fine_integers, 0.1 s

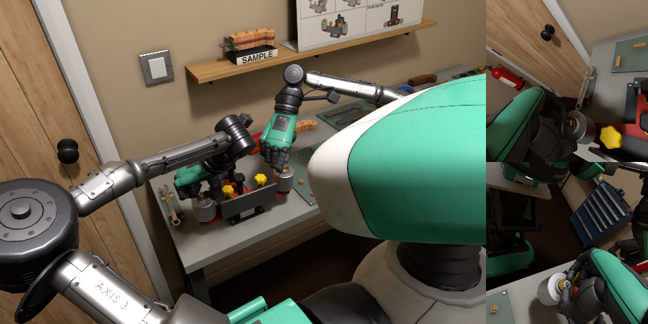R 472 -84 134, 0 0 -100, -62 79 0, 4, tips 17 33 107, 18 61 108, 7 44 74, -10 40 66, -21 39 59. L 478 136 134, 0 0 -100, -74 -68 0, 4, tips 17 -33 106, 18 -61 108, 7 -44 74, -10 -40 66, -21 -39 59. Base. Camera -24 263 627, 71 -34 -62, -46 -88 -5
47222,-8399,13391,-10220,29652,17,400,1707,3320,10679,1796,6054,10812,650,4387,7379,-976,4034,6585,-2116,3923,5927,47819,13629,13354,28740,-12631,88,440,1717,-3284,10639,1795,-6094,10787,651,-4355,7378,-963,-4008,6564,-2104,-3927,5927,0,0,0

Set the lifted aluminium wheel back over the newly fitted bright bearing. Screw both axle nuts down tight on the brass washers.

47164,-8357,13371,-11753,29138,-86,81,1705,3422,10670,1896,5554,10812,647,4399,7343,-980,4049,6583,-2091,3930,5926,47719,13590,13368,29060,-11807,26,120,1715,-3390,10629,1795,-5594,10787,574,-4364,7333,-963,-3992,6500,-2103,-3890,5890,-5,1,0
